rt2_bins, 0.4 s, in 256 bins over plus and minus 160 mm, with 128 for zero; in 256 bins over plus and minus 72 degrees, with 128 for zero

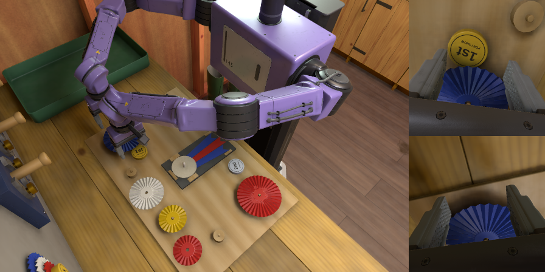R 515 -226 48, 0 0 -100, -100 0 0, 71. L 515 -74 47, -1 0 -100, 100 0 -1, 72. Base. Camera 638 465 836, -35 -45 -82, -79 61 0

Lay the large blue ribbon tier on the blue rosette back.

0 128 128 124 128 128 128 62 128 128 124 128 128 128 60 128 128 128
